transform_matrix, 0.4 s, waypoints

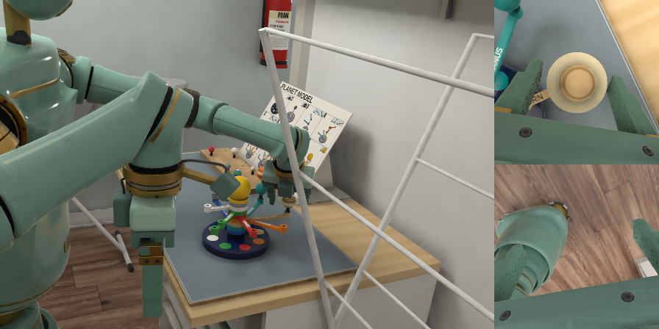R 338 -367 245, 0 0 -100, 0 -100 0, 110. L 640 139 101, 19 46 -87, 92 -39 0, 68. Base. Camera 353 -890 601, 16 92 -36, 99 -15 7
right matrix: 1.000 0.000 0.002 0.338 0.000 -1.000 0.001 -0.367 0.002 -0.001 -1.000 0.245; gripper: 0.110
left matrix: 0.342 0.920 0.193 0.640 0.799 -0.393 0.456 0.139 0.495 -0.002 -0.869 0.101; gripper: 0.068
base: 0.000 0.000 0.000

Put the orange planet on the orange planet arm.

left matrix: 0.342 0.920 0.192 0.640 0.802 -0.392 0.450 0.139 0.489 0.000 -0.872 0.106
